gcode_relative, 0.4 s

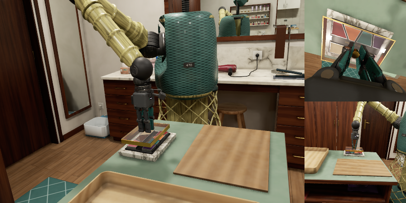R 652 -211 83, 0 0 -100, 93 -36 0, 17. Base. Camera 1572 -104 464, -95 -8 -29, -6 100 -7

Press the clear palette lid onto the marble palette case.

G91 G1 X1.3 Y2.6 Z-2.4 A-0.2 B0.1 C0.0 S8.1
